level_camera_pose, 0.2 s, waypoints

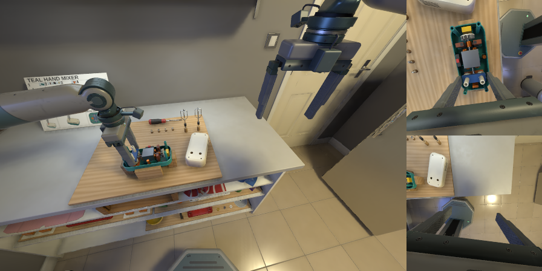R 225 213 314, 0 100 0, 100 0 0, 128. L -281 430 345, 0 100 0, 19 0 -98, 74. Base. Camera 1406, 0 69 73, 100 0 0
R556553328500600500600500500128 L430608336500600500519500402074 B500500500

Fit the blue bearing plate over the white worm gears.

L430608336500600500519500402076
